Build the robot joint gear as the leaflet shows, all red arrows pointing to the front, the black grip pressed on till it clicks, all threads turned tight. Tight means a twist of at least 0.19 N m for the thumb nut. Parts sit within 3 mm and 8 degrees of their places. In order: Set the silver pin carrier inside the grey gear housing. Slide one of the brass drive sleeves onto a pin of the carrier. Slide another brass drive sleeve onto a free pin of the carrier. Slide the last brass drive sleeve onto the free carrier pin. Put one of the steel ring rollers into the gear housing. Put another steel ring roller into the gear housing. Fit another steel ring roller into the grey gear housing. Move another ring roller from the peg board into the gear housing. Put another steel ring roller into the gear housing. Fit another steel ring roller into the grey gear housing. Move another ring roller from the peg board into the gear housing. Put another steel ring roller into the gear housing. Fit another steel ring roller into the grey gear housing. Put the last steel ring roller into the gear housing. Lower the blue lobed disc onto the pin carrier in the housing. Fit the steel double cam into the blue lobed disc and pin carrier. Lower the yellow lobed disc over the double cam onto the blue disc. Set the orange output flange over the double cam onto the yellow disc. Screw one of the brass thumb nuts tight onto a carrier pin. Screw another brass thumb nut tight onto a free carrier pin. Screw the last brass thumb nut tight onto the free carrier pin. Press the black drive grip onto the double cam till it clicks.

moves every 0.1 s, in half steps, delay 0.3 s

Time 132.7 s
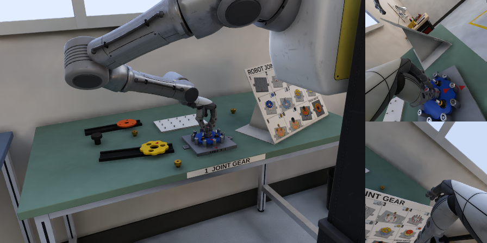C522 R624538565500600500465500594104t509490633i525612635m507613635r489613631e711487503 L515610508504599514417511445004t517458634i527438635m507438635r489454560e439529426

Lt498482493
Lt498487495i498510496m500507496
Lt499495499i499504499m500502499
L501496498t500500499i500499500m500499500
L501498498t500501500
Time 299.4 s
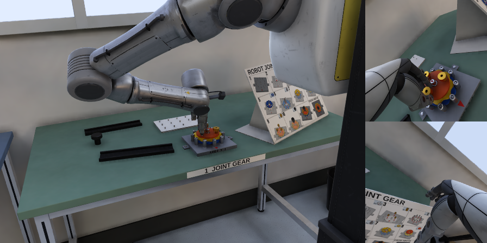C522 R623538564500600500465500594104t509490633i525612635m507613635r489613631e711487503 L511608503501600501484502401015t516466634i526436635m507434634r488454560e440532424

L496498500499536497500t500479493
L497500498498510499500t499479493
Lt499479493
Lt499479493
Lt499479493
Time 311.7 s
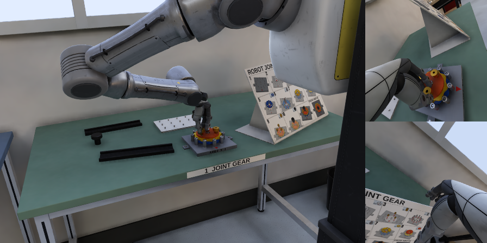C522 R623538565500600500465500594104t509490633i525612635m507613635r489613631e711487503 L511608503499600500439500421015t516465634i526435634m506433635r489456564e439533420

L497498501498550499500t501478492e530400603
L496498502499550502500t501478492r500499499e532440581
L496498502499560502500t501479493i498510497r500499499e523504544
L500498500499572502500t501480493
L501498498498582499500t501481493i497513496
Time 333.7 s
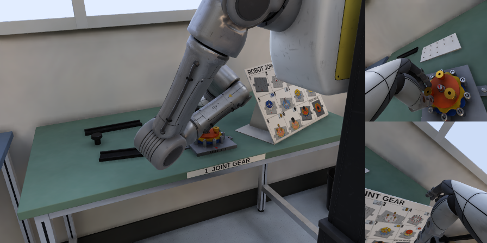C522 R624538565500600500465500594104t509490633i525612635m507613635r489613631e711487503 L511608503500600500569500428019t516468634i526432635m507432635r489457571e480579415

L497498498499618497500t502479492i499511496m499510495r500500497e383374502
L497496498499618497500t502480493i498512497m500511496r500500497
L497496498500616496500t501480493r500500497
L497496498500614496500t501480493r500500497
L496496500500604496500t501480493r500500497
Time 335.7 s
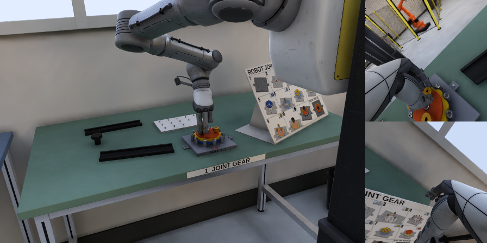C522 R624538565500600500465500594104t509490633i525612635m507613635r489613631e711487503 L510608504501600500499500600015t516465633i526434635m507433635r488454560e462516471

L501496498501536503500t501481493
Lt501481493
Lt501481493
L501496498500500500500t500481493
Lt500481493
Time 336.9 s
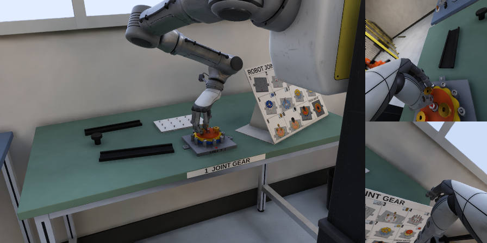C522 R624538565500600500465500594104t509490633i525612635m507613635r489613631e711487503 L511608504500600500561501579019t516466634i526431636m507431636r488454560e470514478

L497496498500386500500t500501500
L497500498501382498500i500499500m500499500
L495500497501382498500t500501500m500499500r500501504e446510446
L494500494499382497500t500501501r500502505
L497498494499382497500e438502427
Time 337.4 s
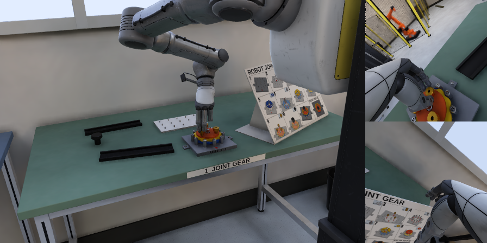C522 R624538565500600500465500594104t509490633i525612635m507613635r489613631e711487503 L511606504499600501495499600021t516468633i526430635m507430635r488454560e465514474

L496498495501382498500r500501503
L498498496501382498500t500501500r501501504e441494415
L497500494501388498500i500499500r501501504
L497500494503398499500r500500503e458482429
L499500495503408499500r500500502
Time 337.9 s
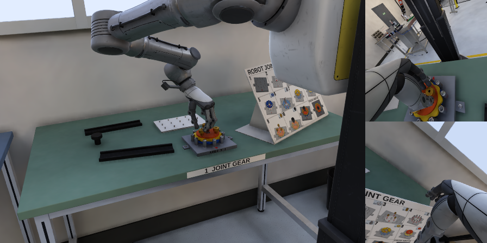C522 R624538565500600500465500594104t509490633i525612635m507613635r489613631e711487503 L510606504499600500410499544023t515469634i525430635m507429635r489456566e449515457

L501500494502414497500e473528422
L504500493502414497500i500501500e481582397
L502500492504412498500e498614388
L504500493504402500500r500500501e521636388
L503500495504392500500e551656396
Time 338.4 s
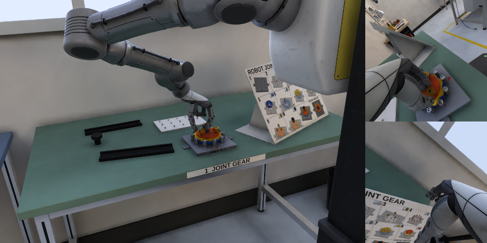C522 R624538565500600500465500594104t509490633i525612635m507613635r489613631e711487503 L510607504499600498409499460025t515470634i525428635m507429635r489457570e438514438

L502500497504384500500
L502498497503380502500
L501498498502380504500
L503500499501382503500
L504500498501382503500
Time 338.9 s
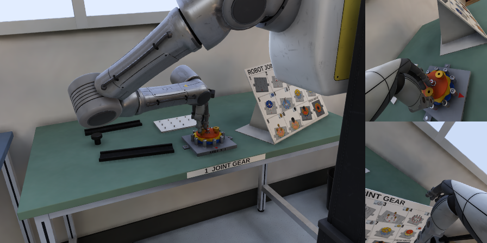C522 R623538564500600500465500594104t509490633i525612635m507613635r489613631e711487503 L510606503501600499478499402024t515470634i526429635m507429635r489457571e446548412

L504500498501386503500
L503500495501424503500
L503498495500468504500e537516524
hold
hold
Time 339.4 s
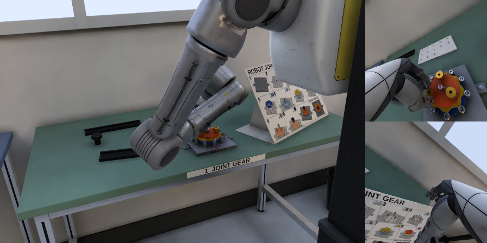C522 R624538565500600500465500594104t509490633i525612635m507613635r489613631e711487503 L511606503502600500572499431024t515470634i526429635m507429635r489457571e478578413

hold
hold
L501506498t500498500i500503500m500502500
L501510498500502500500t501496500i500505500m500504500
L499508497500506500500i500505500m500504500
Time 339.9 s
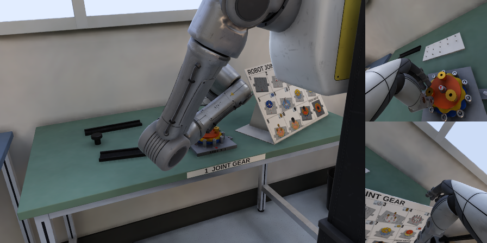C522 R623538565500600500465500594104t509490633i525612635m507613635r489613631e711487503 L511606503500600500577500436024t515470634i526429635m507429635r489457571e483580416

L498502496500518500500t501496500i500501500m500499500
L498502496501556498500t500496499i499504499m500502499
L497500498501592498500t502482494i498510496m499509496r500500498e388432462
L495498497500612500500t503470488i497517494m499516494r500500497
L495498497501618498500t504466485i497517493m499516493r500500497
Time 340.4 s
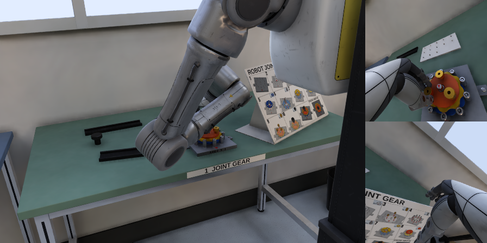C522 R624538565500600500465500594104t509490633i525612635m507613635r489613631e711487503 L511608503500600500569500428019t516467634i526432636m507431635r489457571e481580415

L495498497499618497500t504467485i498517493m500516493r500500497e381372502
L495498497499616497500t503467485i498517494m500515493r500500497
L497498498499618497500t503467485r500500497
L496498500500616496500t503467485i496515494r500499497
L495496501500604496500t503467485r500499497
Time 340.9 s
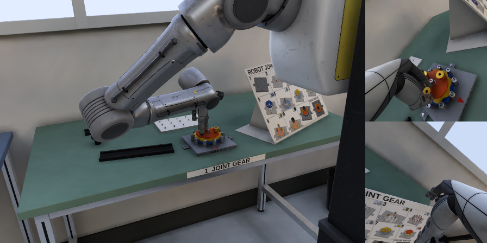C522 R624538564500600500465500594104t509490633i525612635m507613635r489613631e711487503 L511608503498600499475499403014t516464633i526435635m506433634r489457567e452556410

L494496503499590497500t503467485r500499497
L494498503498586499500t503467485i497516494e511410608
L495498504497592501500t503468486r500499498
L498496503498598499500t502469486i497518493m500517493
L500496504498606499500t502469486r500498499
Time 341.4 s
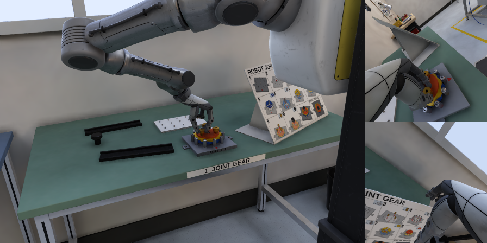C522 R624538565500600500465500594104t509490633i525612635m507613635r489613631e711487503 L510609503499600501407500463014t516463633i525434635m506432634r489455562e438519432

L502496504498612499500t502469486
L503496502499616502500t502469486e567510596
L503498502499618502500t502469486
L503498502499620502500t502469486m499517492e573500586
L504496500499620502500t502469486
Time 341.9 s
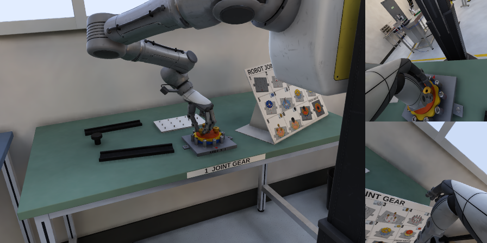C522 R623538565500600500465500594104t509490633i525612635m507613635r489613631e711487503 L510608503501600501415500552014t516463633i525434635m507432635r489453560e447517453

L505496499501620503500t502469486e566492569
L504498498501620503500t502469486
L501498498501618503500t502469486i497521492m500514493
L497496498501612503500t502469486i497523491m500512494e536486533
L494496499501576503500t501470486m499509495
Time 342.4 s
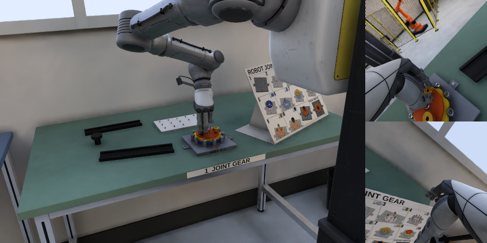C522 R624538565500600500465500594104t509490633i525612635m507613635r489613631e711487503 L511608504501600500504499600014t516463633i525432636m506435634r489453560e463516472

Lt501471487i497525491m499506497
Lt501471488i496524491m500502499
Lt501472488
L494496503502500501500t500473489i495523492m501500500
Lt500480493i497516495
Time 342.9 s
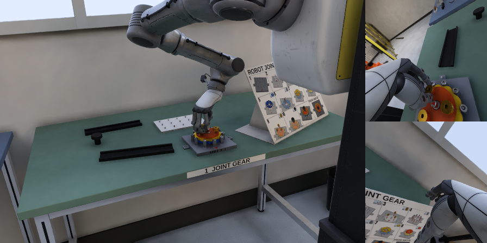C522 R624538565500600500465500594104t509490633i525612635m507613635r489613631e711487503 L512609503500600500564500577010t517463633i527431636m506442632r489453560e471514479

Lt500493498i499506499
L491498504t500501500i500501500m499500500
L491498504502498501500i500500499m500499500
L492496502t500501500i500500499
Lt500501500i500499500m501498500
L494494503t500503500i500497500m500496500
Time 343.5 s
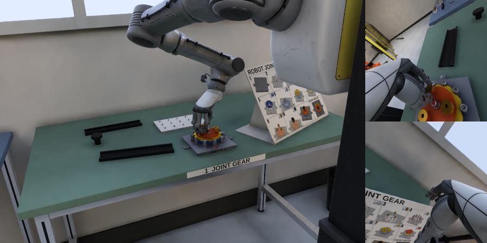C522 R624538565500600500465500594104t509490633i525612635m507613635r489613631e711487503 L512608503500600499564500577012t516463633i527429637m506441632r489453560e471514479

Lt499506500i499496500m500490501r500501503
L492492502t499508500i499498499m501487502r500501506
L495492501t499508501i499501499m502487502r500501506
L499494497500498500500t499503501m502493502r500501506
L500494496t500500501m500500501r500502505
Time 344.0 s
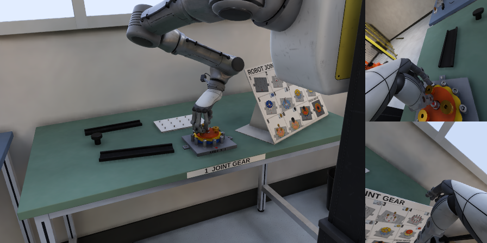C522 R624538565500600500465500594104t509490633i525612635m507613635r489613631e711487503 L512608504500600500564500577018t516466633i527426636m505436632r489454561e470513479

L500494496500490500500
L499496497501456498500m500503500r500501502
L497500498501420498500t500499500
L496500500500400500500e475512476
L497500498500396500500
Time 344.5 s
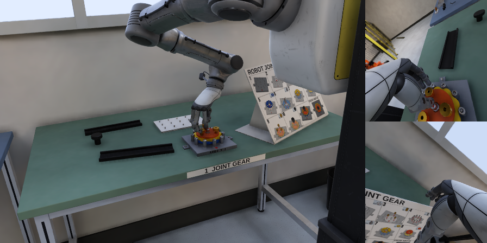C522 R624538565500600500465500594104t509490633i525612635m507613635r489613631e711487503 L511606504500600500561500579029t515472634i526427635m507426635r489456570e470512479

L497498498500396500500
L498498496501402498500e456508456
L498498496501436498500
hold
hold
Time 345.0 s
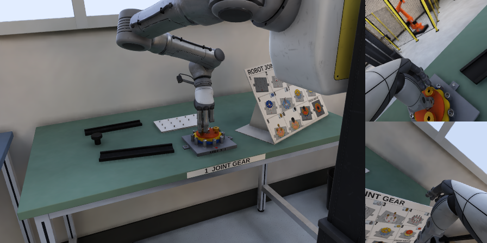C522 R624538565500600500465500594104t509490633i525612635m507613635r489613631e711487503 L511607504499600500483500598027t515471634i526427635m507428635r489457571e462516471

hold
L501504498501500498500t501497500i499503500m500503500
L499510497t501495500i499506500m500505500
L498510496500504500500i500504500
L498504496500508500500t501496500i500499500m500505500
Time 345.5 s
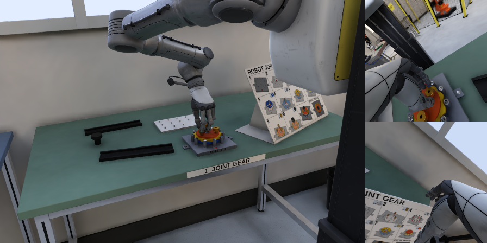C522 R624538565500600500465500594104t509490633i525612635m507613635r489613631e711487503 L510607504499600500456500590027t515471634i526427635m507428635r489457571e458516467

L498500499500510500500t501496500m500499500
L498498499500516500500t501486496i499508498m499506497r500500499
L499498497500534500500t503474490i498515496m499513494r500500497
L499500497500552500500t502476490
L499498497500562500500t502474489i498515495m500514494r500500497e534494533
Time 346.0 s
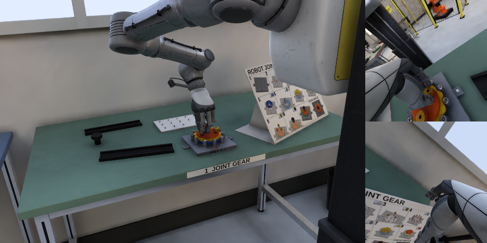C522 R624538565500600500465500594104t509490633i525612635m507613635r489613631e711487503 L511608504500600500460500592019t516466634i526429635m507432636r489457571e459517468

L499498497502566501500t503470486i497518493m500515493r500500497
L498498496502568501500t503467484i497521492m500516492r500500497
L495498497502564501500t504464482i496524491m499516492r500500497
L492498498502540501500t504464481r500499497
Lt503465482i496525490m499513493r500499497
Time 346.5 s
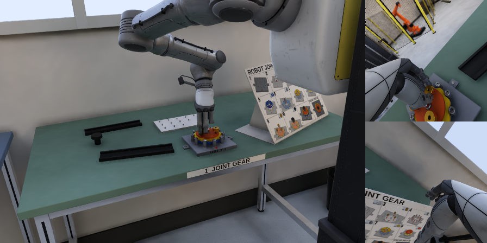C522 R624538565500600500465500594104t509490633i525612635m507613635r489613631e711487503 L511608504501600500504500600014t516462633i526430636m506435634r489456567e465516474

Lt503465482m500510495r500499497
Lt503465482i498526490r500499498
Lt502473487i499520493m501507496
Lt500490497i500507498m501502499r500500501
Lt500501500i499500500m500499500
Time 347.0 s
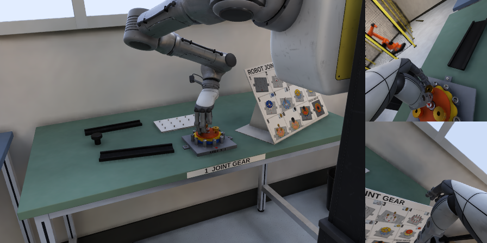C522 R624538565500600500465500594104t509490633i525612635m507613635r489613631e711487503 L512608504501600500533500594011t517461633i523429636m505440633r489455562e468516476

L493496500i500499500
Li500499500
L494496499500498500500t500500499i500499500m500500499
Lt500502500i499497500m500498500
L496494500t500503499i499496499m500496499
